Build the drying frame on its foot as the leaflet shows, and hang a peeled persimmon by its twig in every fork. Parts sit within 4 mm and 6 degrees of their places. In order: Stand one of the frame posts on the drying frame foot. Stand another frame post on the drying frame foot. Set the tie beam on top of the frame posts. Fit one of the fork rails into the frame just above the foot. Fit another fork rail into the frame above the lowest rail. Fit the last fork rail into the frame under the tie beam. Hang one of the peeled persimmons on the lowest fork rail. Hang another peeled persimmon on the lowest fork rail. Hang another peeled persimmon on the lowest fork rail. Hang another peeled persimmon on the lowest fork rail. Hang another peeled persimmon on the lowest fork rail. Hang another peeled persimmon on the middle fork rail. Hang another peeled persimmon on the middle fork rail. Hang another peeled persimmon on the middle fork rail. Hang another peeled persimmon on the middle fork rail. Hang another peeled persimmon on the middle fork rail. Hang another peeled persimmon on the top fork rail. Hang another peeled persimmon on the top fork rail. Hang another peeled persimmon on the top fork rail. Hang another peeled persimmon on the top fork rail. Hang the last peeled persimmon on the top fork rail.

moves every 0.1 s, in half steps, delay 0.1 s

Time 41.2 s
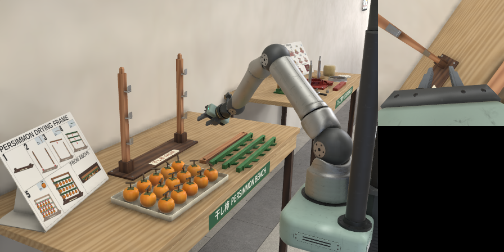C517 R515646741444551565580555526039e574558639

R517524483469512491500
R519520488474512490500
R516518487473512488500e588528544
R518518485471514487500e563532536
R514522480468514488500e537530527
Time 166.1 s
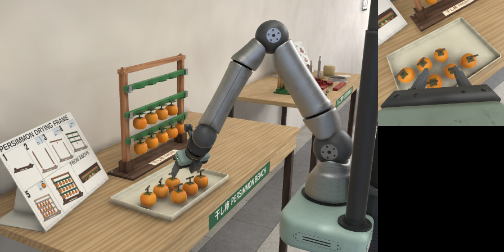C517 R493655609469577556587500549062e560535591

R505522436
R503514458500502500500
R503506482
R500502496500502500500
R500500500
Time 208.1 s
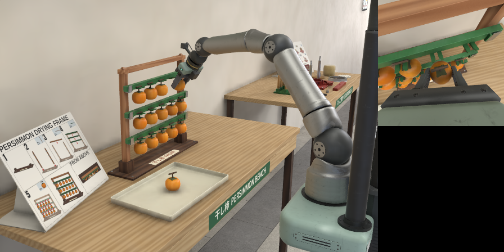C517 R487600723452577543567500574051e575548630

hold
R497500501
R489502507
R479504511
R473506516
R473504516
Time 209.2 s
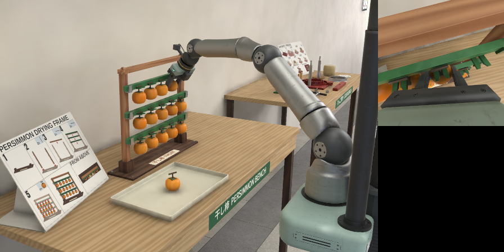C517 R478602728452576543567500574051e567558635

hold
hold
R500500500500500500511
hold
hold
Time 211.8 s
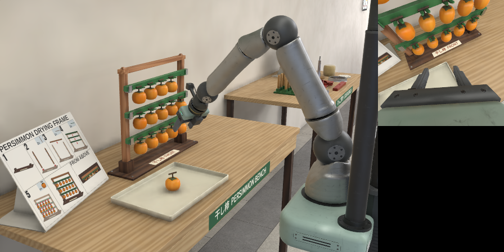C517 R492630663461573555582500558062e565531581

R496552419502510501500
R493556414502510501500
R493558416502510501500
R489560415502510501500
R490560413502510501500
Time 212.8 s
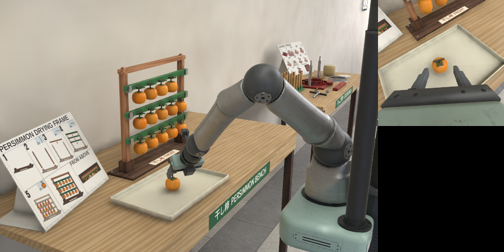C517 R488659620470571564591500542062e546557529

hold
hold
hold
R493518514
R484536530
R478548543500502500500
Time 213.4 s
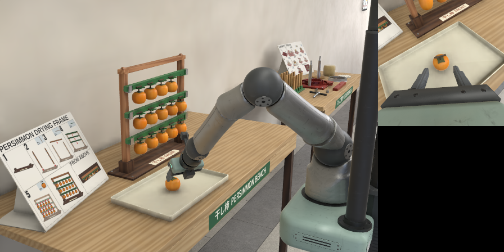C517 R488662620470571564591500542062e544560527

R479550545
R485538535
R490520520500498500497
R495508507500498500496
R499504504
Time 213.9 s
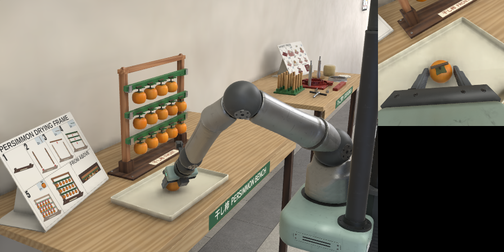C517 R483673629470571564591500542059e533570534

R499502502500500500497
R500500500
R500500500500500500497
hold
hold
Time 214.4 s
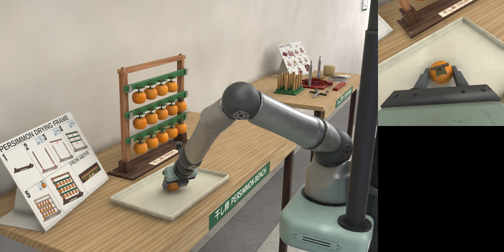C517 R483673630470571564591500542053e533570535

R500484500500500500497
R500466500
R501438503
R501418509
R505414527500498500500
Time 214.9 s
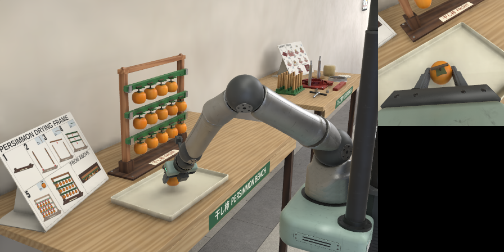C517 R483666630470571564591500542051e536563536

R505422549500496500500
R508430569500494500500
R509436578500492500500
R510438583500492500500
R510436583500492500500
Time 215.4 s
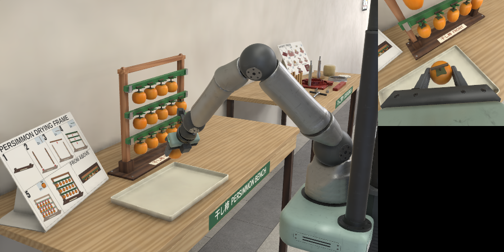C517 R484645645467571563589500546051e546546552

R510438583500490500500
R510440583500490500500
R510442583500492500500
R510444583500492500500
R510446583499492502500
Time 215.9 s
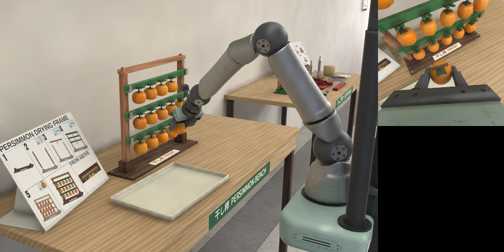C517 R488626670462571559584499554051e562533583

R512448588499490502500
R513452590500490500500
R512456594500490500500
R512462594499490502500
R513464597499490502500e530520575
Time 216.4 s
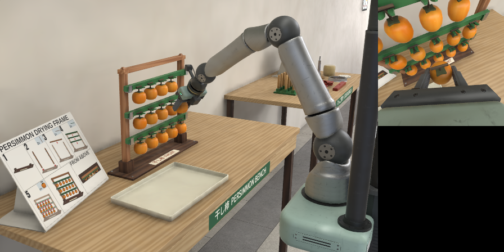C517 R490614692457571556579499561051e573532602

R513468597500490500500e524526573
R511472596502490501500
R516474600502490501500
R514474599500490500500
R511476596499490502500
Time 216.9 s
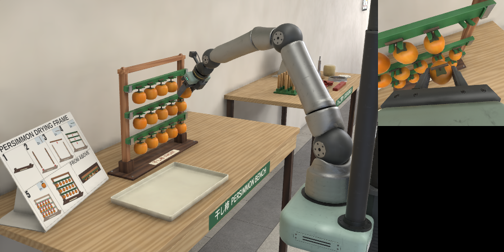C517 R494605719452571552573500568051e580540623

R510478589499490502500
R509482567502492501500
R505490543
R502494518
hold
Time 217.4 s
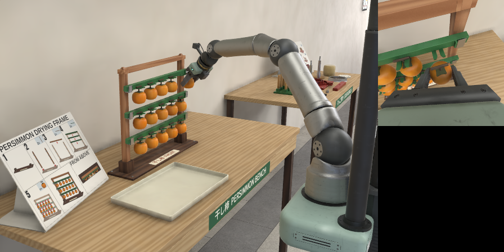C517 R497600740448571548568500574051e581554639

R500498500
hold
hold
R490500505
R479502511
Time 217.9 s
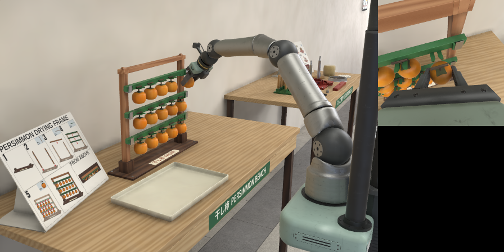C517 R496600741448570548568500574051e580555640

R473506516
R470504517501500503500
R473504516
R478504513
R488504508
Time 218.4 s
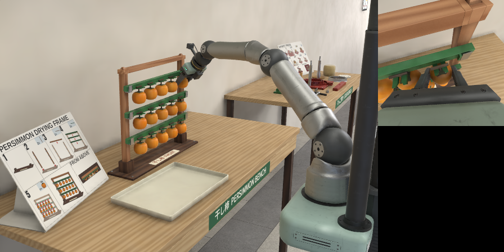C517 R489601745447570548568500574051e574563643

R494506504
hold
R500502500
hold
hold
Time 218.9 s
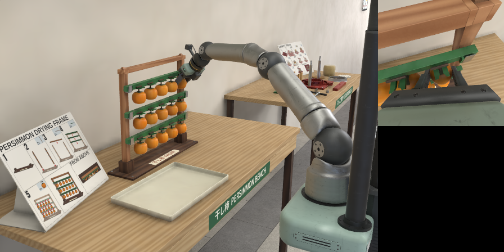C517 R488602745447570548568500574051e572565644

R500500500500500500511
hold
hold
hold
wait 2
R510486491
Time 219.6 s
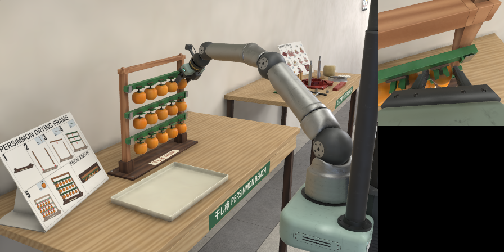C517 R488602745447570548568500574062e572565644

R523472479
R543456465
R559452456
R574458451
R580470451
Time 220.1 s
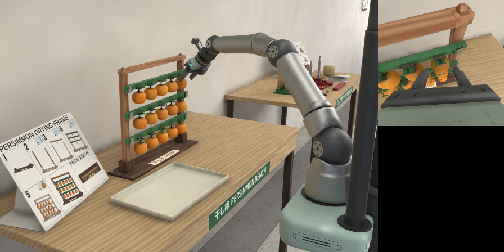C517 R499593737447569549568500574062e586547634

R579478455
R571482458
R552488468
R533492480
R515496493
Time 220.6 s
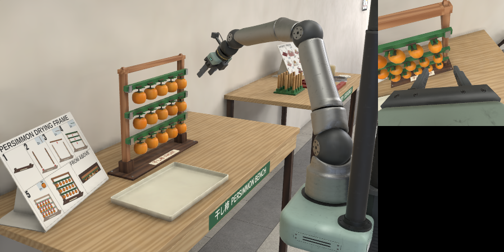C517 R516588726447570549568500573062e597536623

hold
hold
hold
hold
hold
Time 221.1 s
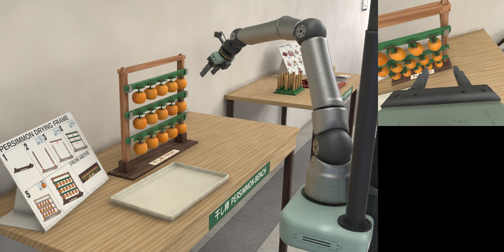C517 R518587725447570548568500574062e599535622

hold
hold
hold
hold
hold
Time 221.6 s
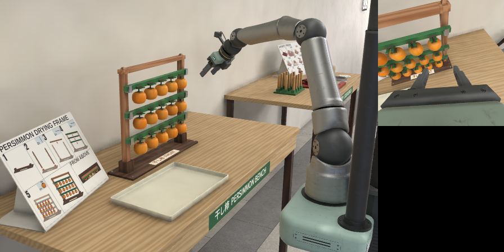C517 R518587726447570548568500574062e599535622

done
